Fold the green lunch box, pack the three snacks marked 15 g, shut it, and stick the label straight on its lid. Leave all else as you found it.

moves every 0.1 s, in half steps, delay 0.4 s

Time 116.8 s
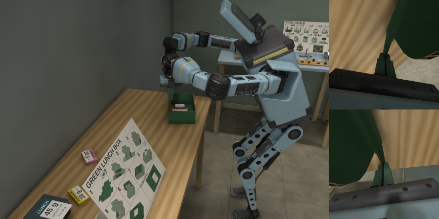C530 R507679670498600500405498532002e560634724 L506678590498600500596502529002e557633532

R524504473499576497500 L524504526499422497500
R520502468499576497500 L519504530499424497500e495488516
R517502466499574497500e494490482 L516504531499426497500
R511502467500568500500 L510504530501430498500
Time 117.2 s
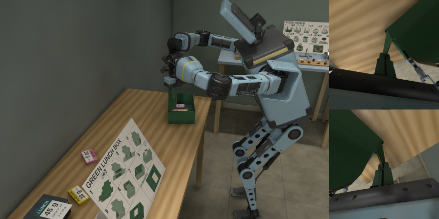C530 R513679666498600500436499577002e561634725 L512679594498600500566501575002e557632531

R507502466501562498500 L505504529501436498500
R504502472501552498500 L503504525499448497500
R502504478500540500500 L502504520500460500500
R509508485499520509500 L510510511500476507500
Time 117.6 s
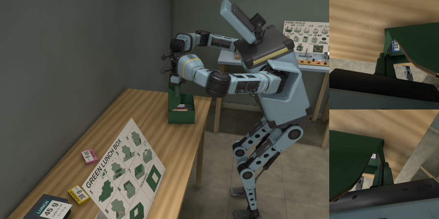C530 R515679660499600500484500599002e559632722 L515679601499600500519500598002e556630534

R517516492500506519500 L517516503501492517500
R522520495500500526500 L522522499499500525500
R524524496501498529500e513498529 L524526499499500528500
R525528497502498532500 L526528500500500531500
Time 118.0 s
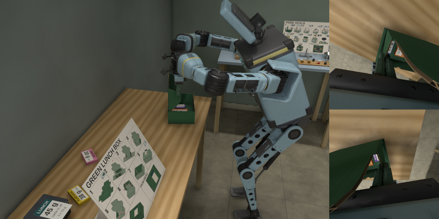C530 R517680656494600500509501600002e559632721 L516679604494600501494499600002e555630536

R527530498501498533500 L526532500499500532500
R524532499499500535500 L525534501498500534500
R524534499498500534500 L523534500498500534500e503508492
R523534498499498532500 L522534499499500532500
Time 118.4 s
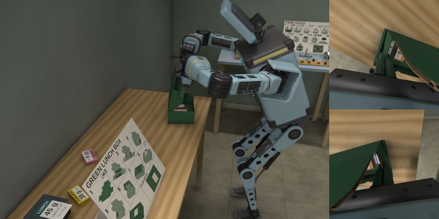C530 R522684656470596501509502600002e562632727 L522684604470595501495497600002e558631529

R523536498499498532500e499518502 L519534500499500532500
R520536498499498532500 L516536501499500532500
R518536497497498531500 L513534501497500531500
R512524496497498520500 L507522500497500520500
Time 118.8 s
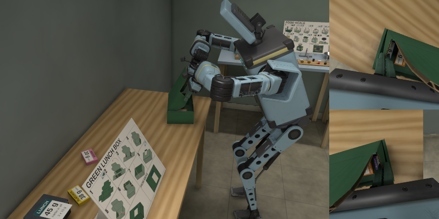C530 R526691656445584502508503600002e563635730 L526690604445584502496495600002e560634526

hold
hold
L499502502
R500500500500500500500
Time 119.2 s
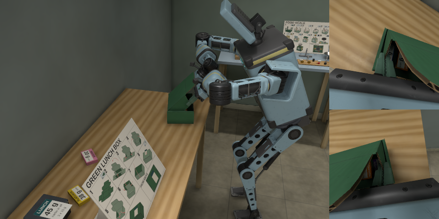C530 R529696656429571502507504600002e562640729 L529695604429571502497494600002e558639528

hold
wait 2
R500500500500500500500
hold
hold
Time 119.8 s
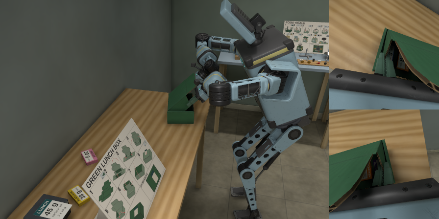C530 R529696656430571503508504600002e562640729 L529696604430571502497494600002e558640528

hold
R500500500500500500520
hold
hold
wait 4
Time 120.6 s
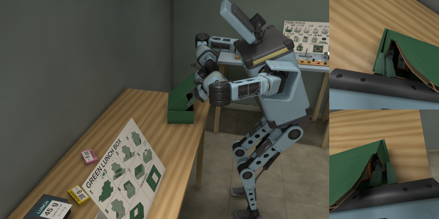C530 R529696656430571503508503600022e561640729 L529696604430572502497495600002e558639528

R516486501498498499500
R542464500497496498500
R545460511483498489500
R526478530464498475500
R511494547449498464500e594512629
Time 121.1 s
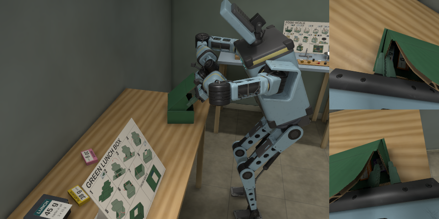C530 R530695656430571502508504600022e562640729 L529696604430572501497495600002e558639528

R503500552444498461500
R502498546442498461500
R501498543442498461522
R501492536442498461500
